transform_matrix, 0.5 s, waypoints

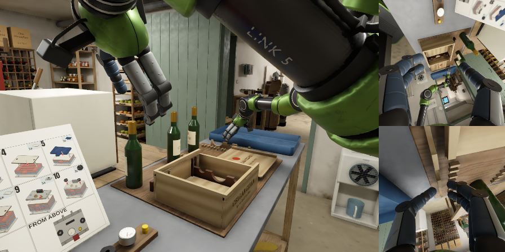R 381 -740 75, 53 -8 -85, 47 86 21, 20, tips 0 -19 146, 12 18 147, -12 18 147. L 615 115 371, -3 -60 -80, 76 -53 38, 70, tips 0 44 145, 12 -43 147, -12 -43 147. Base. Camera 509 452 408, 7 -97 -23, -100 -7 2
right matrix: -0.711 0.466 0.527 0.381 0.503 0.860 -0.081 -0.740 -0.491 0.207 -0.846 0.075; gripper: 0.020; thumb: 0.000 -0.019 0.146; index: 0.012 0.018 0.147; middle: -0.012 0.018 0.147
left matrix: 0.649 0.760 -0.027 0.615 0.595 -0.531 -0.603 0.115 -0.473 0.375 -0.797 0.371; gripper: 0.070; thumb: 0.000 0.044 0.145; index: 0.012 -0.043 0.147; middle: -0.012 -0.043 0.147
base: 0.000 0.000 0.000

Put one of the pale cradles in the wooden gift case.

right matrix: -0.711 0.466 0.527 0.382 0.503 0.860 -0.082 -0.741 -0.491 0.207 -0.846 0.031; gripper: 0.010; thumb: 0.000 -0.013 0.146; index: 0.012 0.012 0.147; middle: -0.012 0.013 0.147
left matrix: 0.649 0.760 -0.028 0.615 0.596 -0.531 -0.603 0.115 -0.473 0.375 -0.797 0.371; thumb: 0.000 0.043 0.146; index: 0.012 -0.044 0.147; middle: -0.012 -0.044 0.147
